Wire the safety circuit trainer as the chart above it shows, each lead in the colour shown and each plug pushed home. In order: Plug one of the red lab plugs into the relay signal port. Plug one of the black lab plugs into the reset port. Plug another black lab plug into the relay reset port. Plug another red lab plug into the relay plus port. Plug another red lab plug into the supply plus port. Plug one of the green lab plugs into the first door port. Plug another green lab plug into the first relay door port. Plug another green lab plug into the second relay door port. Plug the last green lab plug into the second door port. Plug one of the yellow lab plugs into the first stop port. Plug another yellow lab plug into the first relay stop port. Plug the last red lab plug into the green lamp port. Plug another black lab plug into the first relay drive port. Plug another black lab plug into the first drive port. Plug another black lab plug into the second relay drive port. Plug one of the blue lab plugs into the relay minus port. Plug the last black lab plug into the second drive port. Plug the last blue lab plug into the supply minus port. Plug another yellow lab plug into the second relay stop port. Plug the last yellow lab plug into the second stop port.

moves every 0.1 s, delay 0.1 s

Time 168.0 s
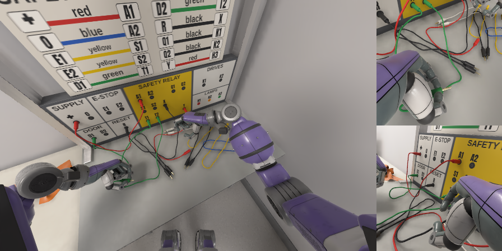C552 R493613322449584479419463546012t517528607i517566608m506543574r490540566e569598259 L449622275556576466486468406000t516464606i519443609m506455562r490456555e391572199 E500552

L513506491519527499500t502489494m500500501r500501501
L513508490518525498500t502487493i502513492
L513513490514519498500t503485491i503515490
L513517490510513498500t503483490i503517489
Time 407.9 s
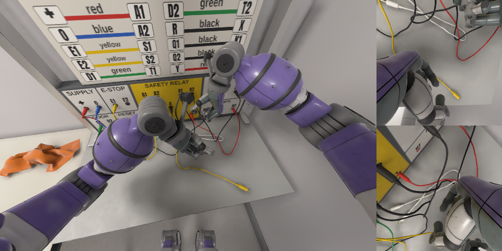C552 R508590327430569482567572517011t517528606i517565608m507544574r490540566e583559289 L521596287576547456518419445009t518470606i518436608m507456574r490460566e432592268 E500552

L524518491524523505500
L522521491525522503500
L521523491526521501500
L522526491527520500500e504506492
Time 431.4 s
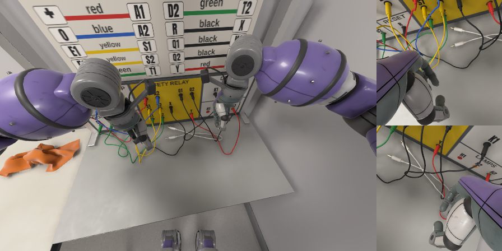C552 R526587309500582442500558582011t517528606i517565608m507544574r490540566e595544286 L471589294536582455541443429011t517471606i518435608m506456574r490460566e395552272 E500552

hold
hold
hold
hold
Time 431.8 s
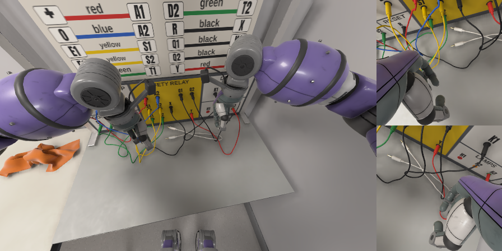C552 R526587309500582442500558582011t517528606i517565608m507544574r490540566e595544286 L471589294536582455541443429011t517471606i518435608m506456574r490460566e395552272 E500552

done
